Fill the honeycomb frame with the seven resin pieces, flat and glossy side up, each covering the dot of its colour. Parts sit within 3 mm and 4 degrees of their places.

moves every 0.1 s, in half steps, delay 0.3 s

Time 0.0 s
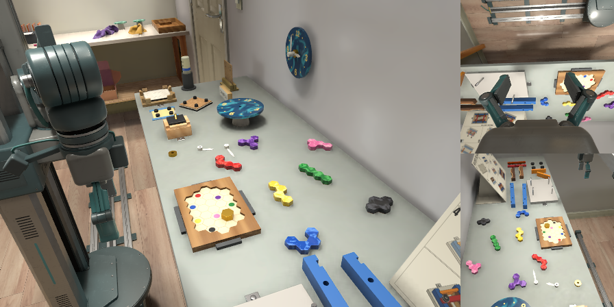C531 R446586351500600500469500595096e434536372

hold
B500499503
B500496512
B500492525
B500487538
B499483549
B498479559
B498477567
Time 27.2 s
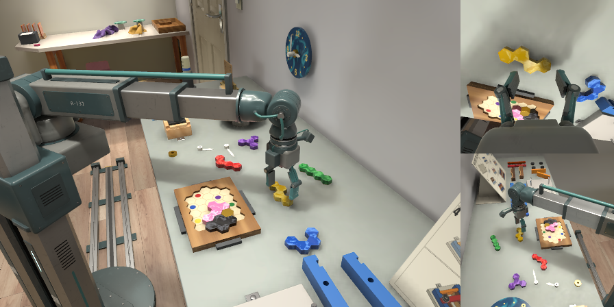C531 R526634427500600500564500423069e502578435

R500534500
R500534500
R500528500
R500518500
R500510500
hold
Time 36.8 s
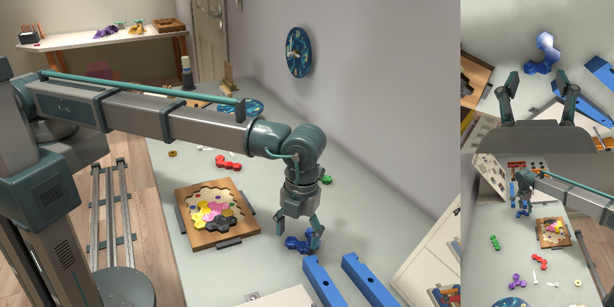C531 R528637385500600500583501445069e507580397

hold
R500504500
R500502500500500500460
R500500500500500500460
R500500500500500500460
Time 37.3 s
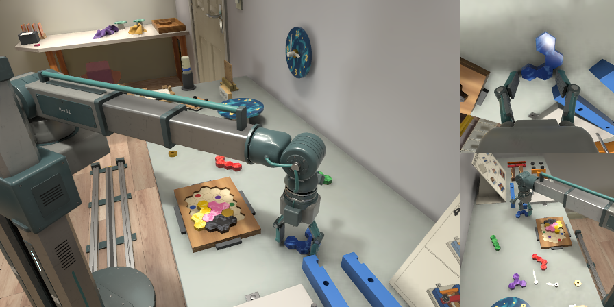C531 R529640385500600500583500445069e507583397

R500500500500500500460
R500500500500500500490
R500500500500500500490
R500500500500500500490
hold
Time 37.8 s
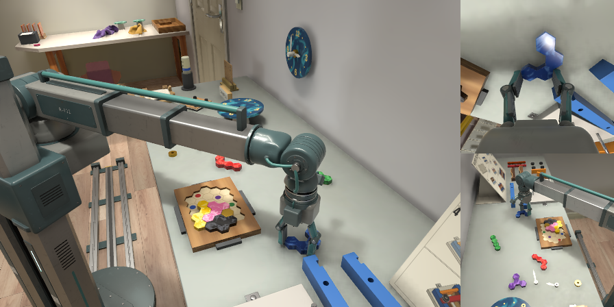C531 R529641385500600500583500445056e507583397

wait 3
R500494500
R500484500
R498464502500496500500
R495448505500490500500
R486446512500472500500
R474456522500452500500
R459470533500426500500
R450484542500404500500
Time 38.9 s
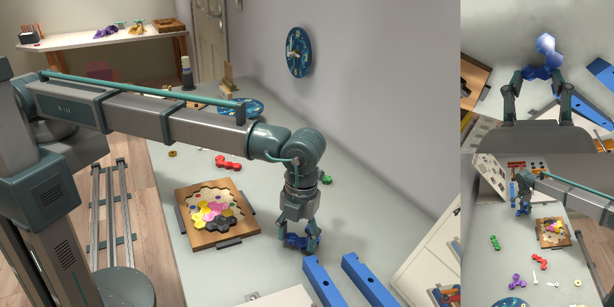C531 R528636385500600500584500446056e507580397

R442494549500390500500
R440498550500384500500
R438500552500382500500
R438500552500382500500
R437500554500382500500
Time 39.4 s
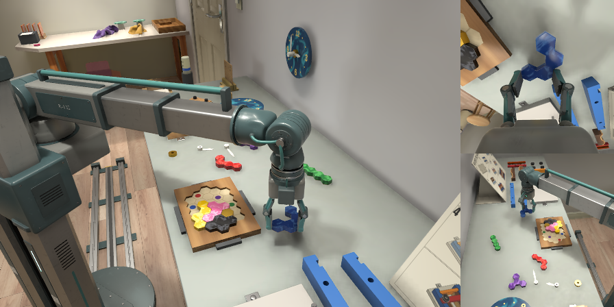C531 R520630392500600500600500499056e497574405

R437500554500382500500
R437500554502380500500
R436500551502380500500
R436500551502380500500
R436500551500380500500
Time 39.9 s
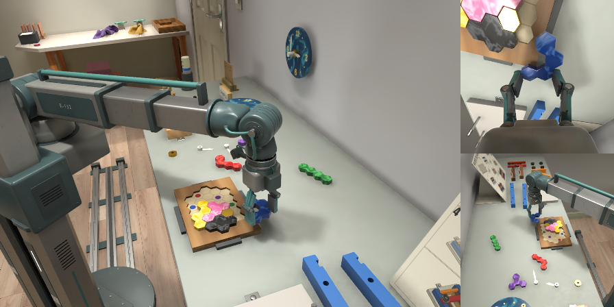C531 R508630402500600500571500570056e484574415

R438500552500380500500
R438500552500380500500
R438500552500380500500
R437500554500380500500
R437500554500380500500
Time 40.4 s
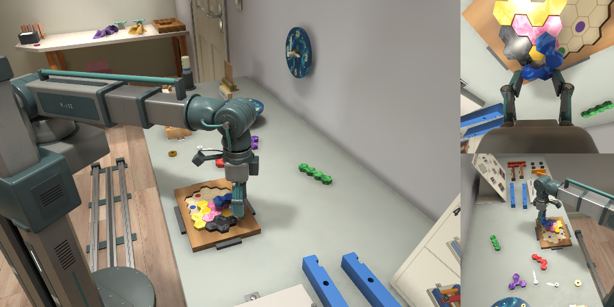C531 R497630411500600500507500600056e474575423

R438500552500382500500
R438500550500384500500
R440502548500390500500
R452506540500408500500
R464512532500430500500
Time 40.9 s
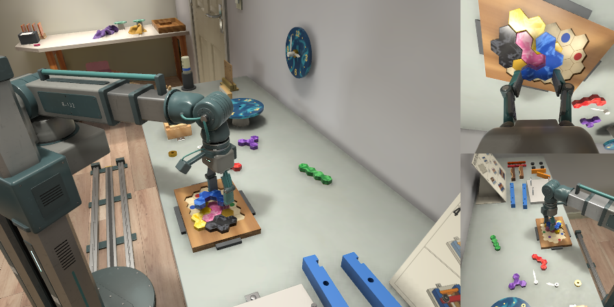C531 R484630423500600500428500569056e460575434

R478514518500456500500
R488514510500476500500
hold
hold
hold
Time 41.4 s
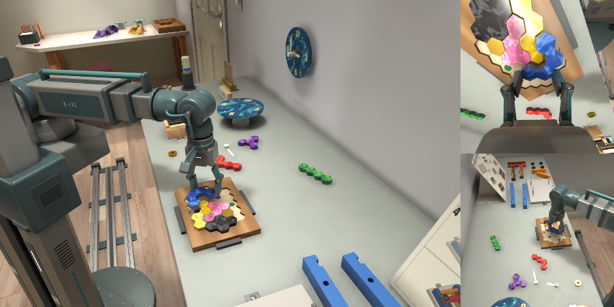C531 R476632429500600500403500524056e453576440

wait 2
R500504498
R500508498
R500512498
R500512500
R500512500
